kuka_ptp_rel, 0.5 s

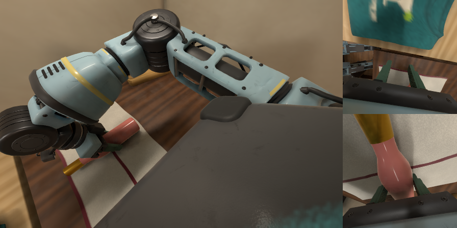R joints 132 3 -106 92 98 -100 -2, 453 -33 842, -1 -42 -91, 100 -2 0, 60. L joints 135 58 -78 136 111 -100 -10, 351 226 967, 0 0 -100, 100 0 0, 44. Torso joints 328. Base. Camera 191 -54 1220, 42 -43 -80, -72 -69 0

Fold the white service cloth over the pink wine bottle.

R: PTP_REL {A1 0.05, A2 0.11, A3 0.05, A4 0.22, A5 -0.16, A6 -0.01, A7 -0.38}
R: GRIP(78.8)
L: PTP_REL {A1 -0.10, A2 -0.29, A3 -0.06, A4 0.04, A5 -0.13, A6 0.12, A7 0.29}
